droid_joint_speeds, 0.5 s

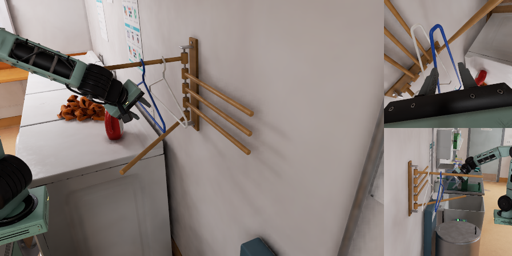R joints 36 -9 23 126 62 45 30, 640 -67 1447, 59 48 -65, -75 4 -66, 44. Torso joints 910. Camera 465 -932 1815, 34 83 -45, 92 -39 -2

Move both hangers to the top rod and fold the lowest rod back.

[0.14, -0.02, 0.13, -0.08, -0.96, 0.36, -0.13, 1.00, 0.000]
